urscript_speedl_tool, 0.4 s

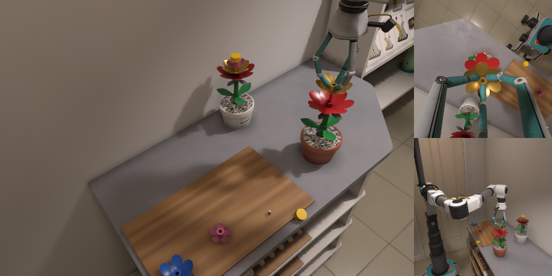R 290 534 693, 0 100 0, -77 0 -64, 15, tips 0 -14 198, 11 7 199, -13 8 199. Base. Camera 1593, -6 71 70, 100 8 0

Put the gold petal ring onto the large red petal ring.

speedl(in_tool([-0.001, -0.001, 0.003, 0.00, 0.00, 0.00]), a=5)
rq_move(255)
set_thumb([0.000, 0.000, 0.000])
set_index([0.000, 0.000, 0.000])
set_middle([0.001, -0.003, -0.002])
set_base([0.000, 0.000, 0.000])
